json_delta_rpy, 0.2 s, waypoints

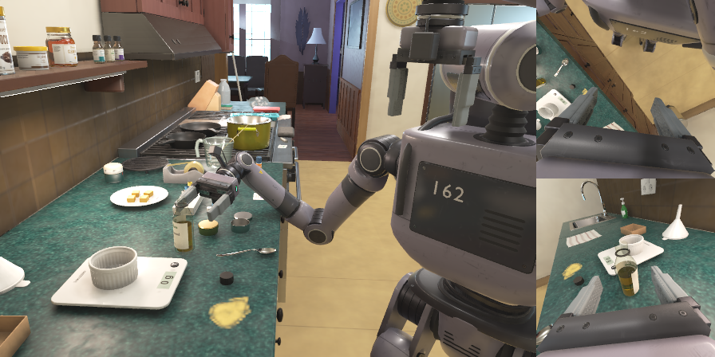R 400 -514 89, 91 32 -28, 34 -94 3, 86. L 269 -47 370, 1 0 -100, 0 100 0, 94. Camera 858 239 468, -64 -70 -33, -74 67 2

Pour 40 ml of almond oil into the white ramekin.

{"right": {"position": {"x": 3.3, "y": 2.2, "z": -1.9}, "rotation": {"roll": 0.2, "pitch": 0.0, "yaw": 0.2}}, "left": {"position": {"x": 0.8, "y": 1.1, "z": -1.2}}}
